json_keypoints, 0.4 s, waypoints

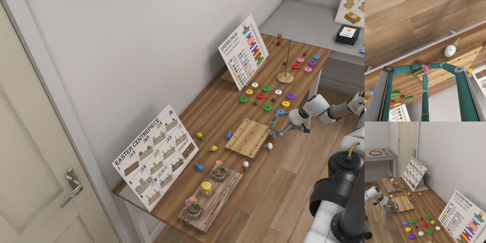R 422 -709 29, 58 14 -80, 60 60 53, 33, tips 0 -23 200, 20 11 199, -19 11 199. Base. Camera 21 509 1388, 45 -55 -70, -83 -55 -10
{"arm": {"points": [352.3, -725.6, 125.2, 406.5, -725.2, 15.0, 437.9, -693.7, 43.1], "thumb": [0.0, -22.9, 199.7], "index": [19.7, 11.4, 199.4], "middle": [-19.5, 11.2, 199.1]}, "base": [0.0, 0.0, 0.000]}

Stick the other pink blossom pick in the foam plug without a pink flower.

{"arm": {"points": [357.3, -724.8, 118.8, 411.4, -724.3, 8.5, 443.0, -692.6, 36.8], "thumb": [0.0, -22.8, 199.7], "index": [20.0, 11.5, 199.4], "middle": [-19.7, 11.4, 199.2]}}
